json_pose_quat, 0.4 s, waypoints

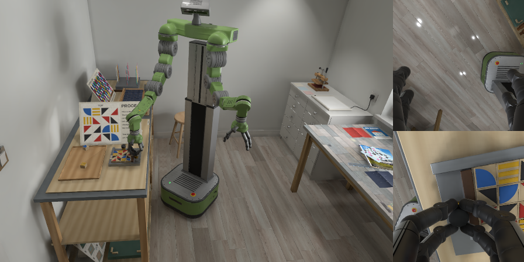R 595 -52 58, 0 0 -100, 52 -85 0, 1, tips 19 -8 146, 18 9 146, -18 9 145, -18 -8 145. L 347 533 244, 0 0 -100, 0 -100 0, 126, tips 18 74 147, 18 -74 147, -18 -74 147, -18 74 147. Base. Camera 1626 1038 1094, -74 -45 -50, -55 83 5
{"right": {"position": [0.595, -0.052, 0.058], "rotation": [0.002, 0.962, 0.272, -0.001], "gripper": 0.001, "thumb": [0.019, -0.008, 0.146], "index": [0.018, 0.009, 0.146], "middle": [-0.018, 0.009, 0.145], "ring": [-0.018, -0.008, 0.145]}, "left": {"position": [0.347, 0.533, 0.244], "rotation": [0.001, 1.000, 0.000, -0.001], "gripper": 0.126, "thumb": [0.018, 0.074, 0.147], "index": [0.018, -0.074, 0.147], "middle": [-0.018, -0.074, 0.147], "ring": [-0.018, 0.074, 0.147]}, "base": [0.000, 0.000, 0.000]}

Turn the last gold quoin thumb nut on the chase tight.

{"right": {"position": [0.596, -0.052, 0.059], "rotation": [-0.002, 0.994, -0.109, 0.000], "gripper": 0.000, "thumb": [0.019, -0.004, 0.144], "index": [0.018, 0.000, 0.142], "middle": [-0.018, 0.004, 0.143], "ring": [-0.018, -0.002, 0.143]}, "left": {"position": [0.346, 0.532, 0.244]}}
